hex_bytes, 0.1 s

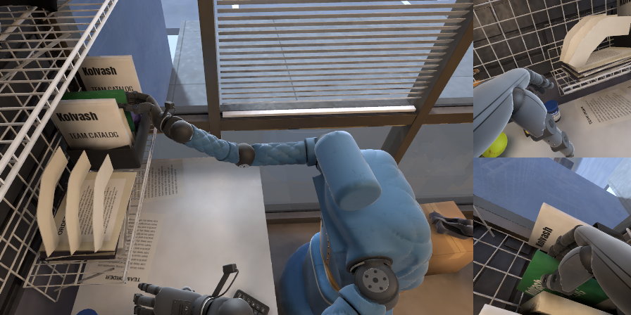R -366 586 776, -98 -20 -4, -7 13 99, 27, tips 17 25 124, 25 68 125, 6 68 125, -14 68 121. L -170 742 239, -36 84 40, 93 36 7, 96, tips 17 13 122, 29 -106 123, 6 -107 125, -18 -107 121. Camera 1758, 0 74 67, 100 0 0

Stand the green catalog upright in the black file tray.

8137DD7A3800800800B96800800800800800800800800800800800800800800800800800800000800800800800800800800800800800800800
